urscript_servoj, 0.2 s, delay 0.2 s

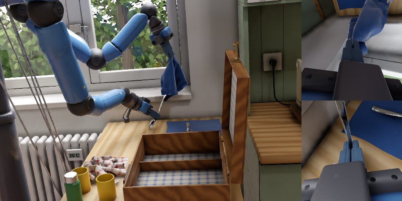R joints -39 11 74 -35 -46 48, 575 73 60, 76 9 -64, 13 -99 0, 6. L joints -14 41 90 0 -109 -127, 675 63 342, 37 -9 -93, -57 77 -30, 2. Torso joints 770. Base. Camera -185 -1514 659, 41 87 -28, 89 -45 -10
servoj([-0.6880, 0.1998, 1.2910, -0.6063, -0.8010, 0.8342]) # right
rq_move(239) # right
servoj([-0.2521, 0.7214, 1.5730, -0.0040, -1.9067, -2.2175]) # left
rq_move(250) # left
set_torso([0.770])
set_base([0.000, 0.000, 0.0000])

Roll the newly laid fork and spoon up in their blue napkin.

servoj([-0.6883, 0.1999, 1.2903, -0.6085, -0.7994, 0.8362]) # right
rq_move(255) # right
servoj([-0.2502, 0.7422, 1.5489, -0.0028, -1.9028, -2.2188]) # left
rq_move(255) # left
